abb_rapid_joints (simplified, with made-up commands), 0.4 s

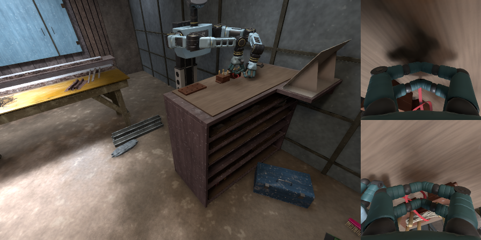R joints 93 5 -96 70 -85 86 2, 506 28 957, 0 0 -100, -46 -89 0, 0, tips 19 -3 109, 19 6 109, -19 5 110, -19 -5 110. L joints 84 37 -94 82 -82 78 12, 516 150 890, -11 -18 -98, 87 -50 0, 0, tips 19 4 107, 19 -5 107, -19 -5 108, -19 5 108. Torso joints 697. Base. Camera 1291 -927 1403, -71 41 -57, 54 83 -8
T_ROB_R: MoveAbsJ [93.5,5.3,-96.1,69.8,-84.9,85.8,1.8], v10, fine, tool0;
T_ROB_R: g_MoveTo 0.0;
T_ROB_R: Set_thumb [18.6,-3.4,108.7];
T_ROB_R: Set_index [18.6,5.6,109.5];
T_ROB_R: Set_middle [-18.6,5.0,109.5];
T_ROB_R: Set_ring [-18.6,-5.1,109.5];
T_ROB_L: MoveAbsJ [83.6,37.4,-94.4,81.6,-81.9,78.1,12.4], v10, fine, tool0;
T_ROB_L: g_MoveTo 0.0;
T_ROB_L: Set_thumb [18.6,4.3,107.2];
T_ROB_L: Set_index [18.6,-4.9,107.5];
T_ROB_L: Set_middle [-18.6,-5.0,108.0];
T_ROB_L: Set_ring [-18.6,5.3,107.9];
Set_torso [696.7];
Set_base [0.0,0.0,0.0];

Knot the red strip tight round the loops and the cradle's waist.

T_ROB_R: MoveAbsJ [94.3,6.3,-95.8,71.4,-84.4,86.4,8.8], v20, fine, tool0;
T_ROB_R: Set_thumb [18.6,10.5,96.0];
T_ROB_R: Set_index [18.6,-15.4,88.4];
T_ROB_R: Set_middle [-18.6,-15.7,87.9];
T_ROB_R: Set_ring [-18.6,15.6,87.9];
T_ROB_L: Set_thumb [18.6,-7.1,97.1];
T_ROB_L: Set_index [18.6,12.6,90.6];
T_ROB_L: Set_middle [-18.6,12.5,90.6];
T_ROB_L: Set_ring [-18.6,-12.1,90.6];
Set_base [0.0,0.1,0.0];
